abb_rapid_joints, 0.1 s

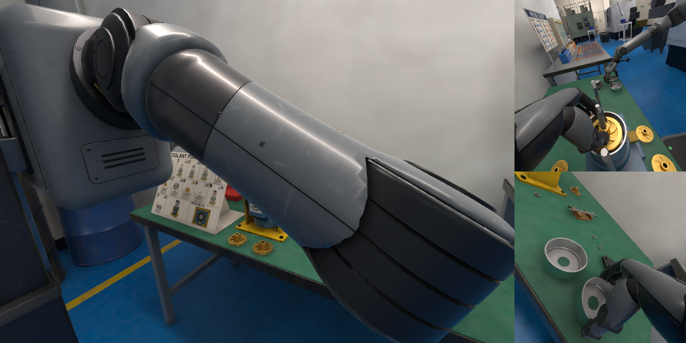R joints -8 63 -13 90 77 -36 -29, 477 -498 27, 2 -4 -100, 93 37 0, 78, tips 17 -2 124, 28 92 125, 6 93 125, -14 43 56. L joints 52 22 -27 74 84 -93 -26, 579 14 254, -40 -9 -91, -21 98 0, 6, tips 16 -30 123, 25 -60 125, 6 -45 64, -14 -43 57. Torso joints 680. Base. Camera -95 -498 456, 74 61 -27, 62 -78 -8
T_ROB_R: MoveAbsJ [-8.2,62.7,-12.8,89.6,77.5,-35.5,-29.1], vmax, fine, tool0;
T_ROB_R: g_MoveTo 78.2;
T_ROB_R: Set_thumb [17.1,-2.4,123.7];
T_ROB_R: Set_index [27.7,91.9,124.7];
T_ROB_R: Set_middle [5.6,92.8,124.7];
T_ROB_R: Set_ring [-13.6,42.9,56.3];
T_ROB_L: MoveAbsJ [52.0,21.7,-26.6,74.2,84.0,-92.9,-26.2], vmax, fine, tool0;
T_ROB_L: g_MoveTo 5.5;
T_ROB_L: Set_thumb [16.0,-30.4,123.3];
T_ROB_L: Set_index [24.7,-59.9,124.7];
T_ROB_L: Set_middle [5.6,-45.0,63.9];
T_ROB_L: Set_ring [-13.5,-42.5,56.9];
Set_torso [680.4];
Set_base [0.0,0.0,0.0];

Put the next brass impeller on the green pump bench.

T_ROB_R: MoveAbsJ [-7.9,62.5,-13.0,89.1,77.5,-35.6,-29.3], vmax, fine, tool0;
T_ROB_R: g_MoveTo 79.5;
T_ROB_R: Set_thumb [17.1,-2.8,123.7];
T_ROB_R: Set_index [27.7,93.0,124.5];
T_ROB_R: Set_middle [5.6,93.8,124.7];
T_ROB_R: Set_ring [-13.4,42.4,56.7];
T_ROB_L: MoveAbsJ [54.3,22.4,-25.0,75.8,85.3,-95.3,-23.2], vmax, fine, tool0;
T_ROB_L: g_MoveTo 0.0;
T_ROB_L: Set_thumb [18.8,-43.5,119.9];
T_ROB_L: Set_index [23.7,-48.1,120.5];
T_ROB_L: Set_middle [5.6,-45.0,63.8];
T_ROB_L: Set_ring [-13.4,-42.6,56.9];
Set_base [0.1,0.0,0.0];
